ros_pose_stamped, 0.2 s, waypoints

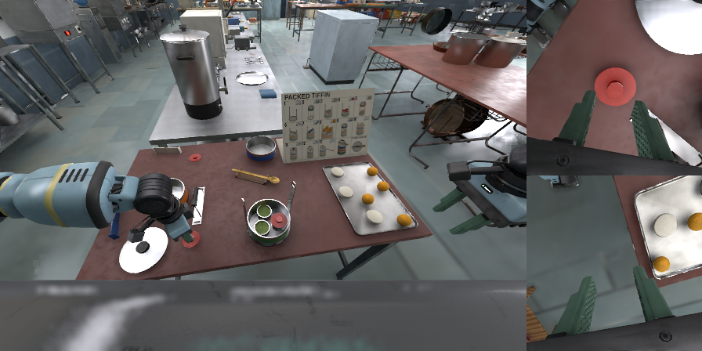R 310 -400 246, 0 0 -100, 100 4 0, 42. L 357 239 63, 1 0 -100, 80 60 0, 40. Base. Head 0 49. Camera 130 0 589, 66 0 -75, 0 -100 0
right_pose: {position: {x: 0.3097, y: -0.4004, z: 0.2459}, orientation: {x: 0.691, y: 0.722, z: 0.001, w: 0.001}}
right_gripper: {position: 0.0416}
left_pose: {position: {x: 0.3569, y: 0.2393, z: 0.0630}, orientation: {x: 0.448, y: 0.894, z: 0.001, w: 0.003}}
left_gripper: {position: 0.0404}
base: {forward: 0.0000, left: 0.0000, turn_left: 0.000}
head: {pan: 0.000, tilt: 0.849}

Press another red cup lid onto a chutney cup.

right_pose: {position: {x: 0.3098, y: -0.4004, z: 0.2458}, orientation: {x: 0.691, y: 0.722, z: 0.001, w: 0.001}}
left_pose: {position: {x: 0.3576, y: 0.2404, z: 0.0398}, orientation: {x: 0.448, y: 0.894, z: 0.001, w: 0.003}}
head: {pan: 0.000, tilt: 0.848}
